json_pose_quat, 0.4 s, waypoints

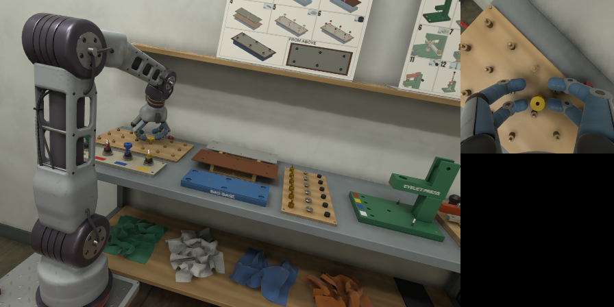R 739 41 13, 24 25 -94, 71 -70 0, 30, tips 18 -23 131, 18 23 130, -18 23 130, -18 -23 130. Base. Camera -172 -417 379, 92 14 -36, 21 -97 15
{"arm": {"position": [0.739, 0.041, 0.013], "rotation": [0.069, -0.908, -0.380, -0.161], "gripper": 0.030, "thumb": [0.018, -0.023, 0.131], "index": [0.018, 0.023, 0.130], "middle": [-0.018, 0.023, 0.130], "ring": [-0.018, -0.023, 0.130]}, "base": [0.000, 0.000, 0.000]}

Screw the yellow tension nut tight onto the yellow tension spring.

{"arm": {"position": [0.739, 0.041, 0.008], "rotation": [0.069, -0.908, -0.380, -0.162], "gripper": 0.026, "thumb": [0.018, -0.020, 0.131], "index": [0.018, 0.019, 0.130], "middle": [-0.018, 0.020, 0.130], "ring": [-0.018, -0.019, 0.130]}}
